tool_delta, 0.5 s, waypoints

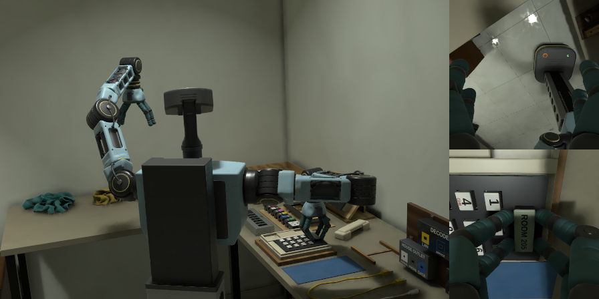R 287 781 1916, 1 100 1, 95 -1 32, 20, tips 19 -18 131, 19 19 131, -19 18 131, -19 -18 131. L -369 366 2154, 0 100 0, 98 0 -22, 112, tips 19 66 131, 19 -66 131, -19 -66 131, -19 66 131. Base. Camera 836, -1 22 97, 100 6 0

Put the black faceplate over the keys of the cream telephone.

R500500500500500500508t500496500i500504500m500504500r500497500 L500500500500500500500 B500500500
